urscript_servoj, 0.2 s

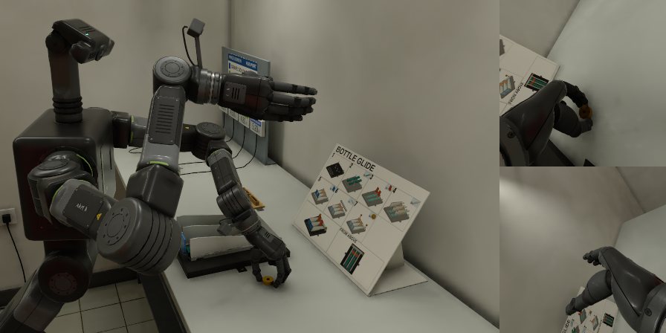R joints 97 58 -44 126 -134 91 -36, 471 -246 546, 83 54 -11, 54 -84 -8, 96, tips 15 -12 123, 21 106 124, 4 106 125, -13 107 122, -28 104 102. L joints 81 10 -102 92 44 -58 68, 473 -95 15, 0 0 -100, -87 50 0, 32, tips 15 -23 124, 24 -71 126, 6 -71 125, -10 -40 66, -21 -39 60. Torso joints 315. Base. Camera 275 -1138 721, 13 93 -35, 99 -13 2
servoj([1.6848, 1.0177, -0.7760, 2.2077, -2.3380, 1.5941, -0.6292]) # right
rq_move(0) # right
set_thumb([0.015, -0.012, 0.123]) # right
set_index([0.021, 0.106, 0.124]) # right
set_middle([0.004, 0.106, 0.125]) # right
set_ring([-0.013, 0.107, 0.122]) # right
set_little([-0.028, 0.104, 0.102]) # right
servoj([1.4189, 0.1760, -1.7789, 1.6008, 0.7679, -1.0161, 1.1905]) # left
rq_move(169) # left
set_thumb([0.015, -0.023, 0.124]) # left
set_index([0.024, -0.071, 0.126]) # left
set_middle([0.006, -0.071, 0.125]) # left
set_ring([-0.010, -0.040, 0.066]) # left
set_little([-0.021, -0.039, 0.060]) # left
set_torso([0.315])
set_base([0.000, 0.000, 0.0000])

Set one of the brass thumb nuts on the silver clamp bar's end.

rq_move(191) # left
set_thumb([0.015, -0.027, 0.124]) # left
set_index([0.024, -0.065, 0.126]) # left
set_middle([0.006, -0.066, 0.125]) # left
set_ring([-0.010, -0.041, 0.066]) # left
set_base([0.000, 0.000, 0.0001])
